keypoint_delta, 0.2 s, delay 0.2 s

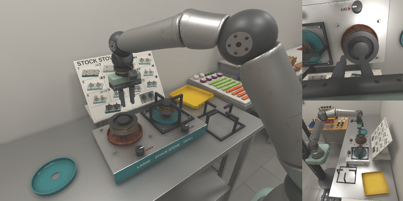R -101 334 554, 0 100 0, -84 1 -54, 29. Camera 569, -1 51 86, 100 2 0

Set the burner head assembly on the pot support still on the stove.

R474510493500501498500500498
